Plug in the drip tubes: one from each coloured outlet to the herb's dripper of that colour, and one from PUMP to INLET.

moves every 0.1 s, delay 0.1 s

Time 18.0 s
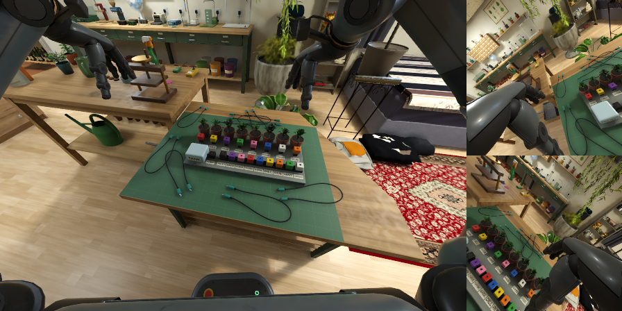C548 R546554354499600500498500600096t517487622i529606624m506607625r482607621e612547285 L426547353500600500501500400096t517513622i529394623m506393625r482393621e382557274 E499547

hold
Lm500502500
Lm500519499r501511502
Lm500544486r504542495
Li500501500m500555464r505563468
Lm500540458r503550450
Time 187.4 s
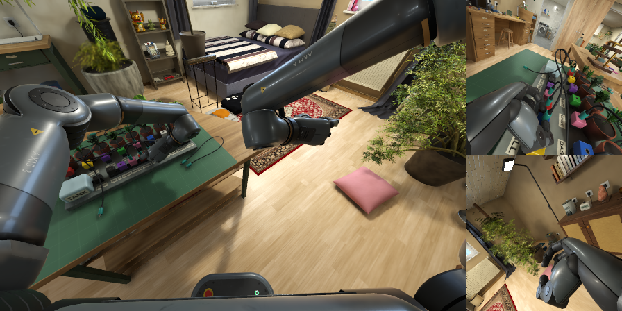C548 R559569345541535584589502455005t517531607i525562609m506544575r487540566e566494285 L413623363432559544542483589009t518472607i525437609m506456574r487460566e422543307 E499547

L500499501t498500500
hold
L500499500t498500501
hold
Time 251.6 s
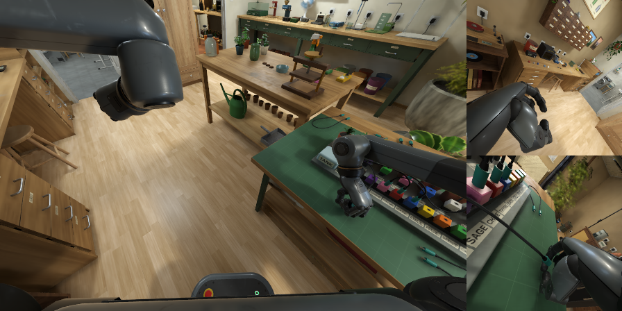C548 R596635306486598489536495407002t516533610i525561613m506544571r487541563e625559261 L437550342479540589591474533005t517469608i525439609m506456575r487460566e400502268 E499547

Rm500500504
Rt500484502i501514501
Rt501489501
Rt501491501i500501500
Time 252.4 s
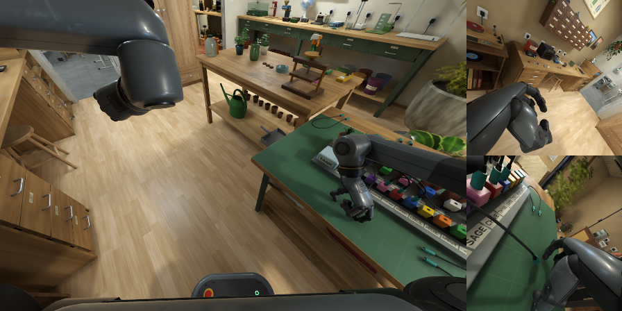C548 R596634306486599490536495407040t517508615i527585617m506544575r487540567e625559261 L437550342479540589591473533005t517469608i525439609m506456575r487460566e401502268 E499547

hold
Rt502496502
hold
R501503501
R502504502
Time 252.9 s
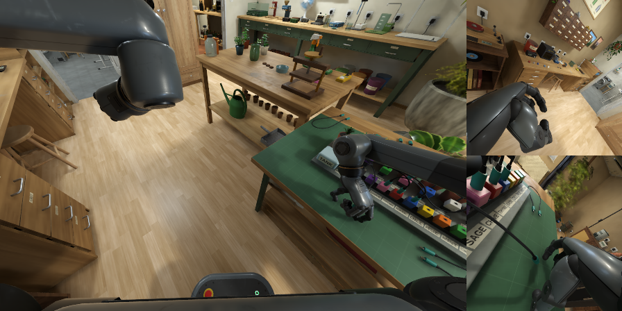C548 R596634306486599490536496407039t517508616i527584617m506544575r487540567e625559261 L437550342479540589591473533005t517469608i525439609m506456575r487460566e401502268 E499547

R503504502
R503503503t502496500
R504502503
R505499504t502498500
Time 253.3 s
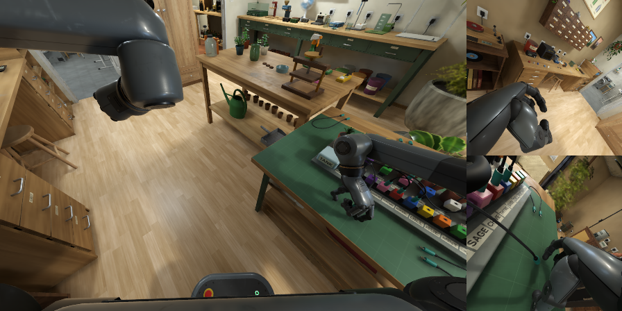C548 R597634307486599490536496407041t517507616i527584617m506544575r487540567e625559261 L437550342479540589591473533005t517469608i525439609m506456575r487460566e401502268 E499547

R506493504
R506486504t500501500e500489502
R505477503t499503500e500483499
R503470502
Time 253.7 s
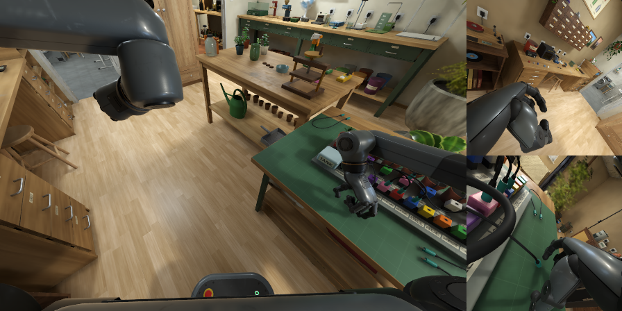C548 R599630308486598490536495407042t518506616i527584617m506544575r487540567e625555261 L437550342479540589591474533005t517469608i525439609m506456575r487460566e400502268 E499547

R502464501
R501461500
R500474500
hold
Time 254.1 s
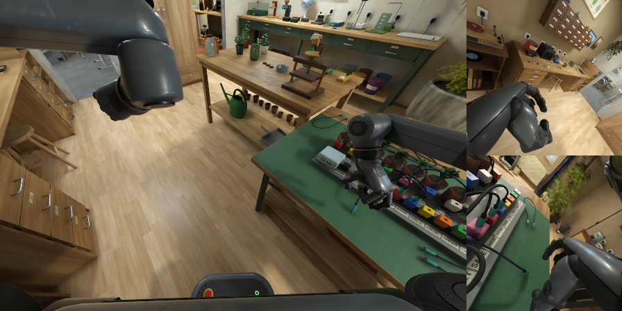C548 R600614309486599490536495407039t517508616i527584617m506544575r487540567e625547259 L437550342479540589591474533005t517469608i525439609m506456575r487460566e400502268 E499547

hold
R500501500
Rt500503496i500497496
R500500498501497498500t500508491i500491492
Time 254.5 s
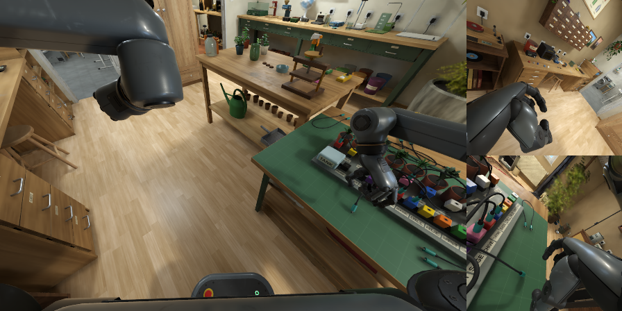C548 R600613309486598489536495407039t517508616i527584617m506544575r487540567e625547259 L437550342479540589591474533005t517469608i525439609m506456575r487460566e400502267 E499547

R502500498503493496500t500512492i499488493
R503501497505491495500t500511495i499489496
R504502496507489493500t500510499i499490499
R505502496507488493500t500508500i500495500
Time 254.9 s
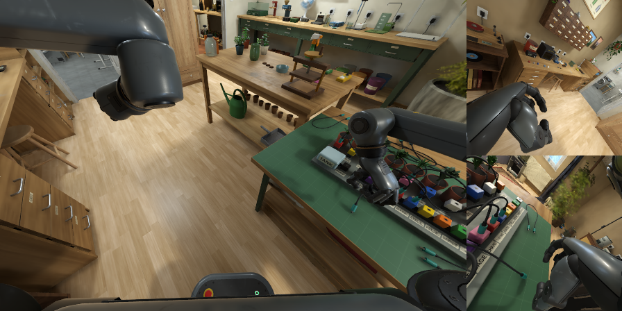C548 R601614308493600494545497411019t518521607i526571609m506544575r487540567e625544257 L437550342479540589591474533005t517469608i525439609m506456575r487460566e400502267 E499547

R505503496507488494500t500504500
R504504496506490495500t500499499i500497498m500500499r500500499
R503503497505493496500t500496500i500498500m500500501r500501500
R502502499503496498500t500501500
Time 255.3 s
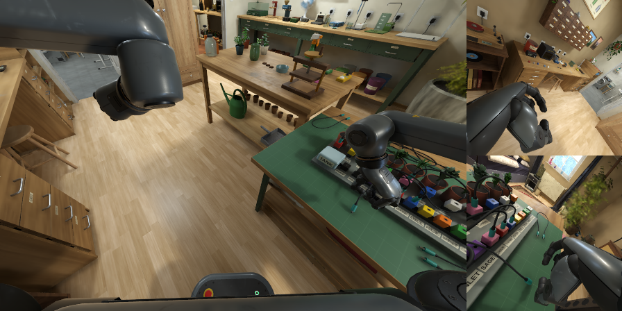C548 R603615306502600503559501419013t518526607i526565608m506544574r487540566e625540253 L437550342479540589591474533005t517469608i525439609m506456575r487460566e401502268 E499547

Rt500501500i500499500m500500501
Rt500508498i499492497m500500497r500500498
Rt500501500i500499500m500500499r500499500
R499502499t501505499i500496499m500500499r500500499
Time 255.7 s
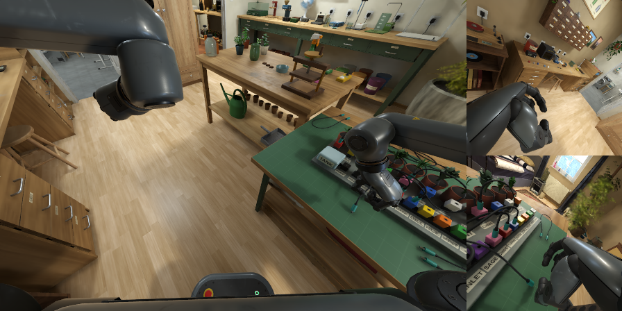C548 R604615306503600505561502421007t518529606i525561607m506544574r487541566e625540252 L437550342479540589591474533005t517469608i525439609m506456575r487460566e400502267 E499547

R498513497t500499501i501504502m500500501r500500501
R496525494500501499500m500500501
R495530494
R495530495499501500500
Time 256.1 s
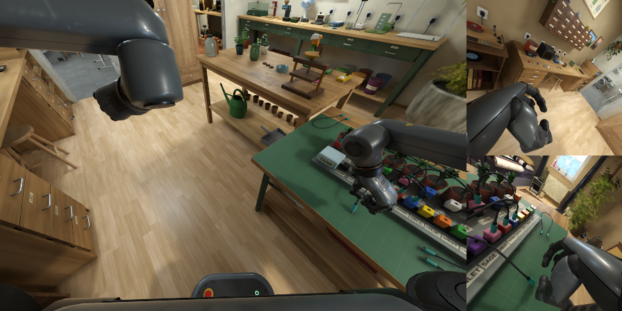C548 R603623305504600505560501420008t518529607i525564609m506544574r487540566e625544254 L437550342479540589591474533005t517469608i525439609m506456575r487460566e400502268 E499547

R500524500e500509508
R505518505
R505511507
R504508505
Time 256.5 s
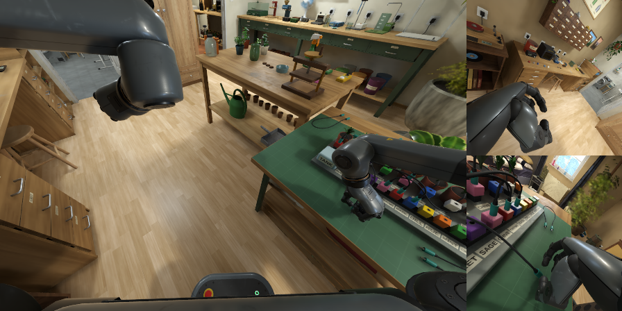C548 R603633305504600504560501420009t518528607i526564609m506544575r487540566e625548258 L437550342479540589591473533005t517469608i525439609m506456575r487460566e400502268 E499547

hold
hold
hold
hold
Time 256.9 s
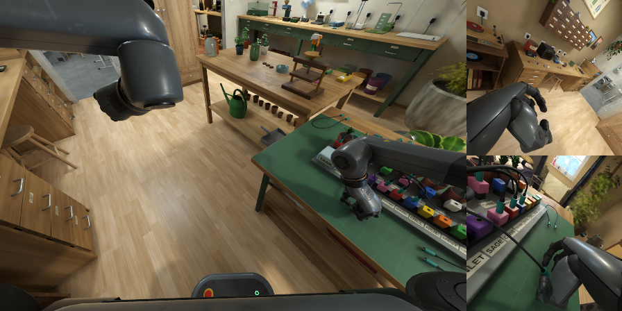C548 R604634306504600504560501420009t518528607i526564609m506544575r487540566e625549258 L437550342479540589591474533005t517469608i525439609m506456575r487460566e401502268 E499547

R499500501502500499500t500503500i500497500
R499499501504500499500t500505500i500495500
R499499500503500499500i500495500
Ri500495500
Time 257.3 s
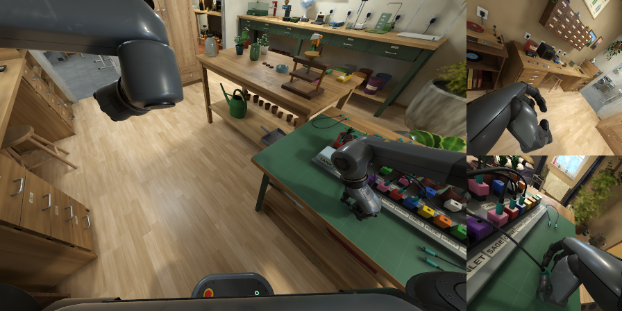C548 R604634307506600508560503420003t518532607i525560609m506544575r487540566e625548257 L437550342479540589591474533005t517469608i525439609m506456575r487460566e401502268 E499547

Ri500495500
Rt500497500i500499500
Rt501504498i500495497m500500499r500500499
Rt501511494i499490493m500500497r500500497
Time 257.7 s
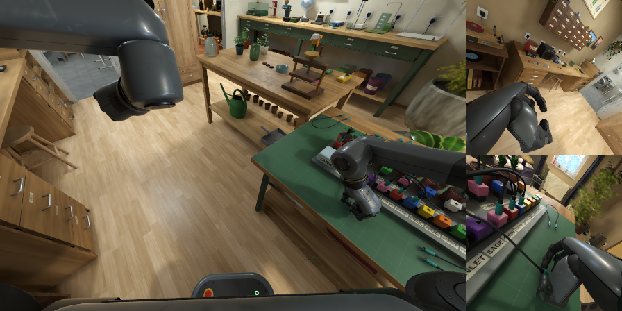C548 R604634307506600508560503420002t518532607i525557609m506544575r487541566e625548257 L437550342479540589591474533005t517469608i525439609m506456575r487460566e400502268 E499547

Rt502516492i499487491
Rt502514493m500500497r500500497
Rt503514494i499485491m500500497r500500497
Rt504513495m500500497r500500497
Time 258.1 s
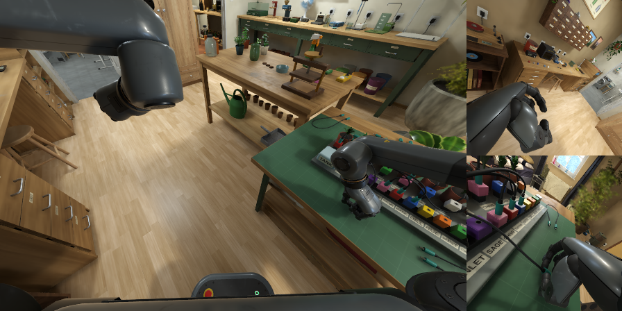C548 R604634307506600508560503420000t516536605i525556608m506544571r487541562e625548257 L437550342479540589591474533005t517469608i525439609m506456575r487460566e400502268 E499547

Rm500500497r500500497
Ri499485490m500500497r500500497
hold
Rm500500497r500501498
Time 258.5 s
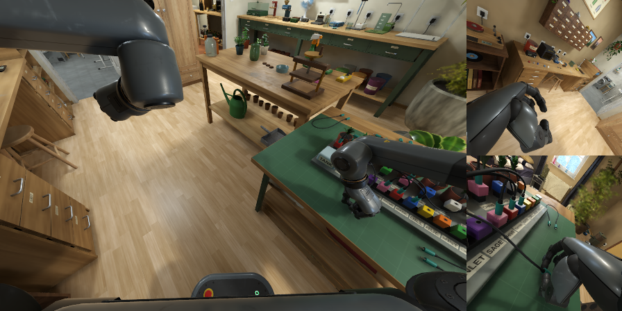C548 R604634307506600508560503420000t516535606i525556609m506544567r487541558e625548258 L437550342479540589591474533005t517469608i525439609m506456575r487460566e400502268 E499547

Rt503508497i499491494m500500499
Rt501501499i500498499m500500501r500500501
Rt500499500i500501500
Rt500499500i500501500
Rt500498500i500502500
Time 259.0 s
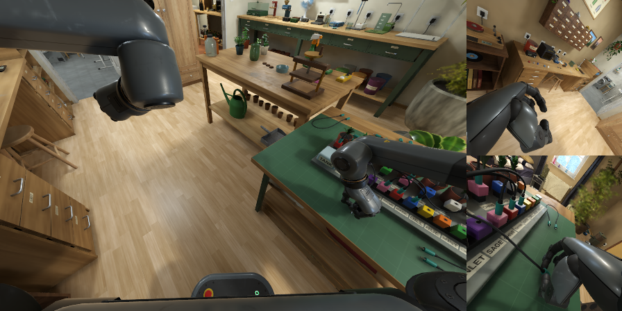C548 R604634307506600508560503420000t515534606i525557609m506544567r487541559e625548258 L437550342479540589591474533005t517469608i525439609m506456575r487460566e400502268 E499547

Rt500498500i500502500
Rt500496500i500503499
Rt500498500i500504499m500500501r500500501
Rt501499501i500503500m500500504r500499504
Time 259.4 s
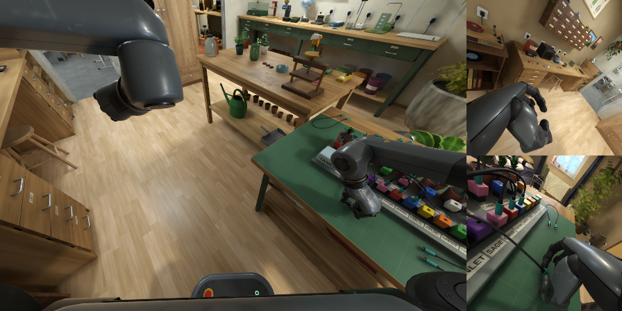C548 R604634307506600508560503420005t515531606i525560609m506544567r487541559e625548257 L437550342479540589591474533005t517469608i525439609m506456575r487460566e400502268 E499547

Rm500500506r500499505
Rt501500501m500500505r500500505
Rt501500501m500500504r500500504
hold
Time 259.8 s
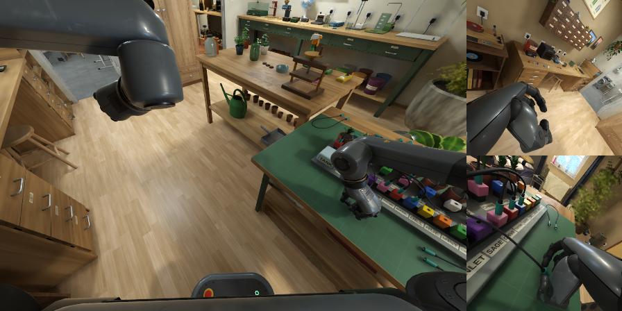C548 R604634307506600508560503420006t516530607i525562609m506544573r487540565e625548257 L437550342479540589591474533005t517469608i525439609m506456575r487460566e400502268 E499547

R500499500
R500499499
hold
hold
R499499499500503500500t500501500i500498500
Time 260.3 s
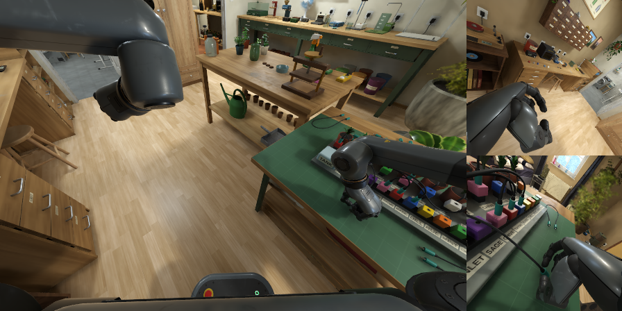C548 R604634306506600508560503420006t517530608i525562609m506544575r487540566e625548257 L437550342479540589591474533005t517469608i525439609m506456575r487460566e400502268 E499547

R499498499500505500500t500505500i499495500
R499499499
R499500499500501500500i499495500
Rt501500500
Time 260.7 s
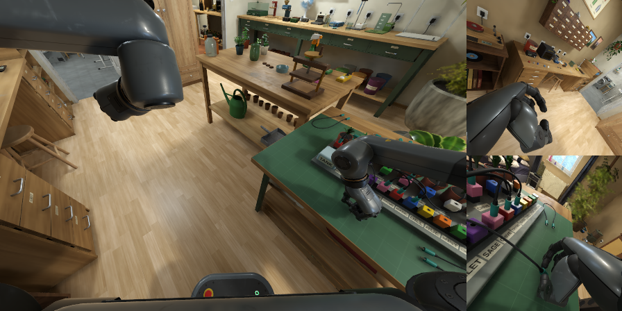C548 R603633306506600508556503417000t517534608i525558609m506544575r487540566e625548257 L437550342479540589591474533005t517469608i525439609m506456575r487460566e400502268 E499547

R500500500t501504497i499494496m500500499r500500499
R500498500t502510494i499490493m500500497r500500497
R502488500501500499500t502515492i499486490
R506477500502500498500m500500497r500500497
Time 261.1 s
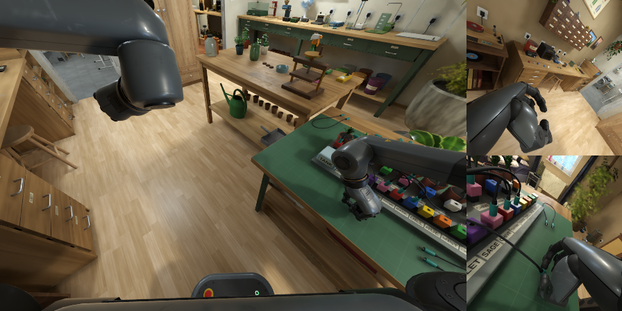C548 R603633306506600507556503417000t517534607i525557609m506544573r487540565e625547257 L437550342479540589591474533005t517469608i525439609m506456575r487460566e400502268 E499547

R517470501505498495500t503515493i499486491m500500497r500500497
R528468502508497492500t503510496i499490495m500500497r500500497
R533468502510497491500t503507497i499493496m500500497r500500497
R534468502511497491500m500500497r500500497
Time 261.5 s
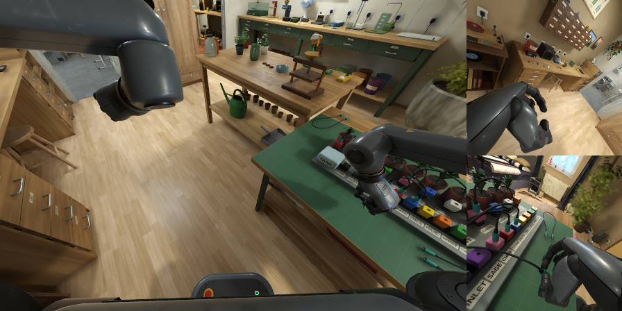C548 R612619307514597517559506419000t515535607i525556609m506544569r487540561e625535247 L437550342479540589591474533005t517469608i525439609m506456575r487460566e401502268 E499547

R534468502511497491500t503507497m500500497
R535468502511496490500m500500497r500501498
R536469502512496490500
R537471503512497490500m500501498r500501499
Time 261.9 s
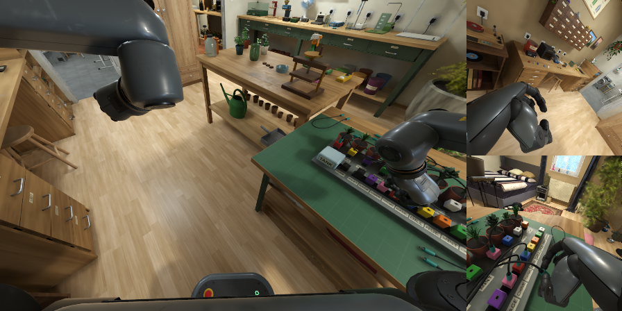C548 R628605308526590534564510424000t516535607i525556609m506544565r487541558e620523234 L437550342479540589591474533005t517469608i525439609m506456575r487460566e401502268 E499547

R537479503513496490500
R538488503513496490500r500501499
R539498503514496491500t503509496i499491494e493492486
R540508503514496491500t503511495i499489493r500501499e497498493
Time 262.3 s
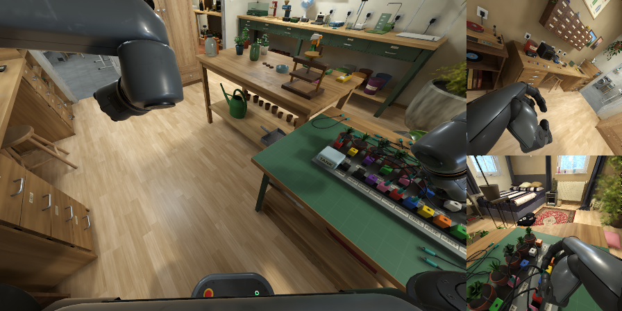C548 R646597310536577552571514430000t516535607i525556609m506545564r487542557e615516226 L437550342479540589591473533005t517469608i525439609m506456575r487460566e401502268 E499547

R539520503513497491500t504512494i499488492
R535530502512497492500t504514493i499487491r500501500
R527531502510497494500t505515492i499485490
R518526501507498496500t505516491i499485489
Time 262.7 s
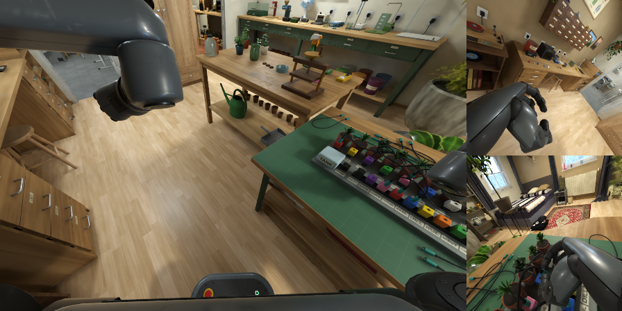C548 R662605312541561567576517438000t516535607i525556609m506545564r486543556e617519229 L437550342479540589591474533005t517469608i525439609m506456575r487460566e400502268 E499547

R509515500504500497500
hold
R499501500t505514493i499486491m500500499
Rt504510496i499490494r500500499
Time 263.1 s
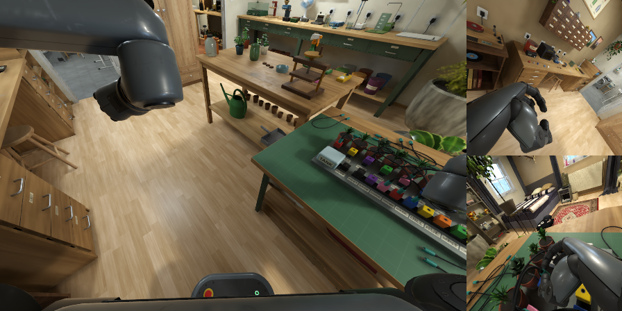C548 R665610312543556571577517439000t516535607i525556609m506545564r486543556e619521231 L437550342479540589591474533005t517469608i525439609m506456575r487460566e400502268 E499547

Rt503507497i499492495
hold
R501500501t503507497
R506504507503500500500r500500501
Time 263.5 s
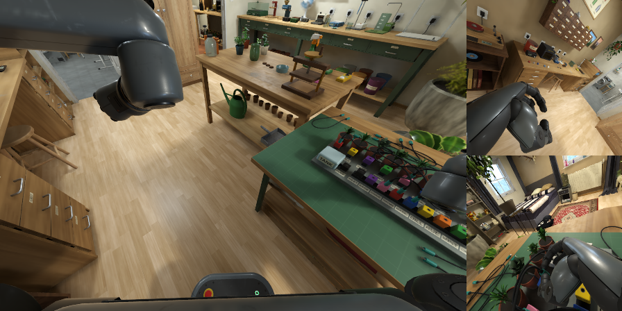C548 R665611312543556571577517439000t516535607i525556609m506545563r486543556e619521232 L437550342479540589591474533005t517469608i525439609m506456575r487460566e400502268 E499547

R511507513506500499500
R508508510
R503507503502501500500
R500506500
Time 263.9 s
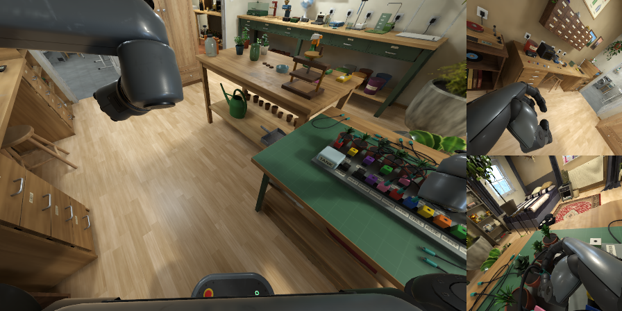C548 R668613316543552574577520440000t516534607i525556609m506545563r486543556e621525235 L437550342479540589591474533005t517469608i525439609m506456575r487460566e400502267 E499547

R499505499500500500500
R500506499
R501506500
R500506500
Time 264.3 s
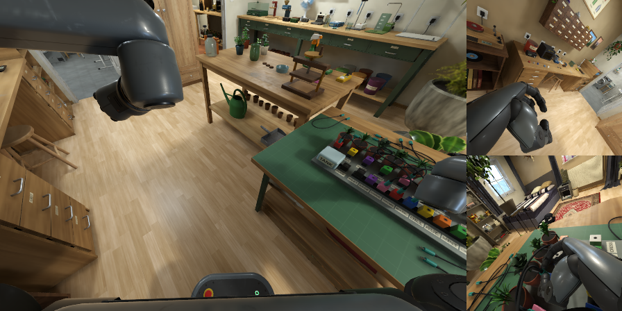C548 R668616316544552574577520440000t516534607i525556609m506545563r486543557e622526236 L437550342479540589591474533005t517469608i525439609m506456575r487460566e401502268 E499547

R499505500
R499505500t503509496i499491494
R500504500t502511495i499489493
Rt502513494i499488492
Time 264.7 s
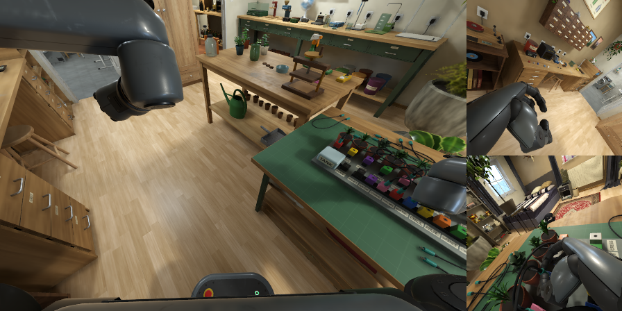C548 R669617316544551574577520440000t518534608i525556609m506545563r486543557e622527237 L437550342479540589591473533005t517469608i525439609m506456575r487460566e401502268 E499547

Rt502514493i499486491
Rt503516492i499485490
R500504499t504522487i498480484m500500501
R500506499t505527482i498475479
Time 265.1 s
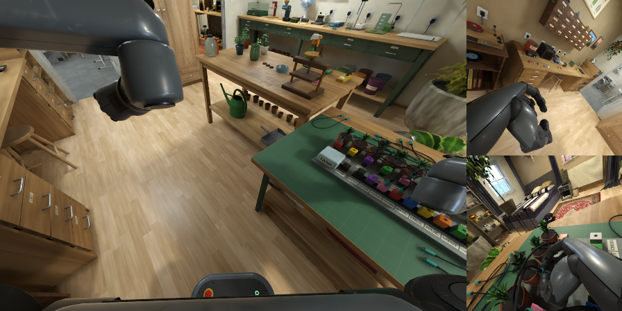C548 R669617316544551574577520440000t518534608i525556609m506545563r486543557e622527237 L437550342479540589591473533005t517469608i525439609m506456575r487460566e401502268 E499547

R499508498t505528482i498475478
R499508498i498474478
hold
Rt506529481
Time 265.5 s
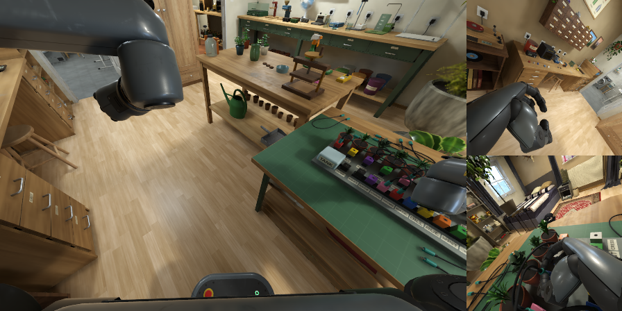C548 R669617316544551574577520440000t517534608i525556609m506545564r486543557e623527237 L437550342479540589590473533005t517469608i525439609m506456575r487460566e401502268 E499547

hold
R499507499
R500504499
R500503499
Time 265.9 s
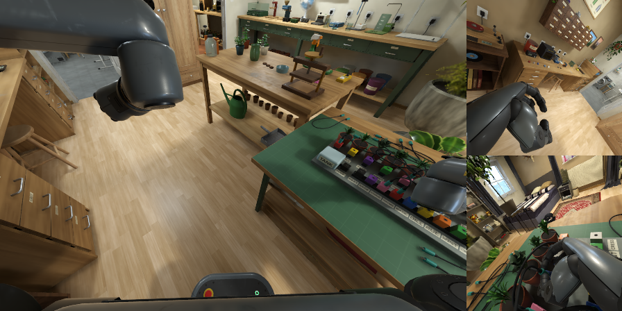C548 R669617316544551574577520440000t516535608i525556610m506545564r486543557e623527237 L437550342479540589591473533005t517469608i525439609m506456575r487460566e401502268 E499547

R500502499
hold
hold
hold
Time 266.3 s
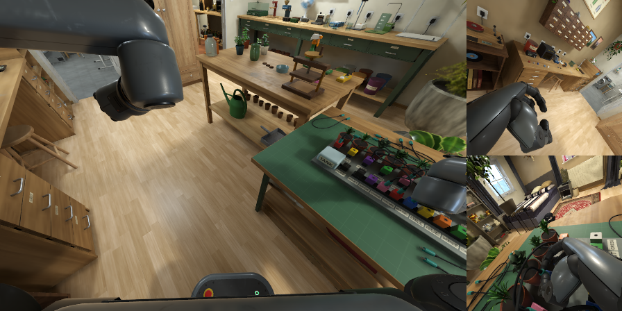C548 R669617316544552574577520440000t515535608i525556610m506545564r486543557e622527237 L437550342479540589591473533005t517469608i525439609m506456575r487460566e401502268 E499547

hold
hold
R501500498t507527482i498476478m500500499
R501497498t507524485i498478481
